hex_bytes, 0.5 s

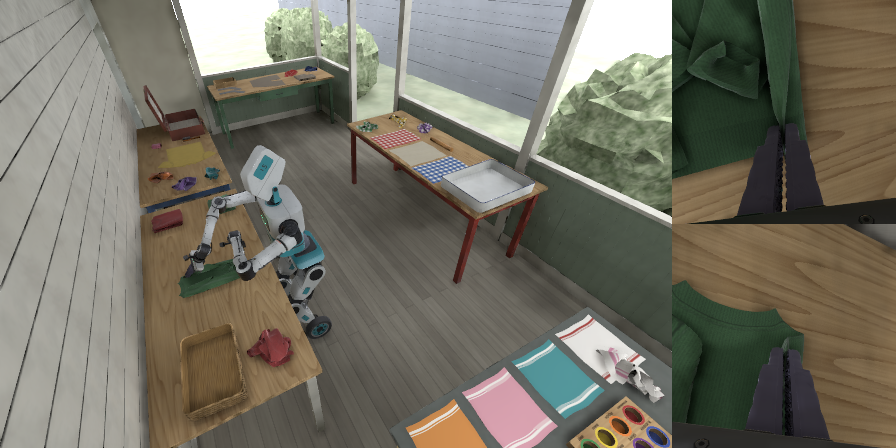R -980 1464 1336, -63 78 -3, -42 -31 85, 4. L -686 1475 1485, -14 95 29, -43 -32 85, 5. Base. Camera 1506, -3 64 77, 100 5 0

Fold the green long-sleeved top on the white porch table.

7EB7E18227CD8027E0FFF7FF7EF8227CE7F87FDF35800800800
